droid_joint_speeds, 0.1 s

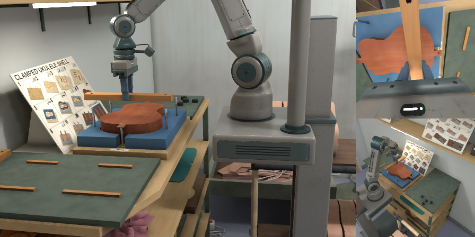R joints 17 18 40 117 -14 51 33, 458 128 1051, 0 0 -100, 2 100 0, 31. Torso joints 564. Base. Camera 33 1357 1346, 20 -94 -28, -98 -20 -4

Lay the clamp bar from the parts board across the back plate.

[-0.05, 0.07, -0.02, 0.04, -0.08, -0.12, 0.02, 0.81, 0.000, 0.000, 0.000, 0.00]
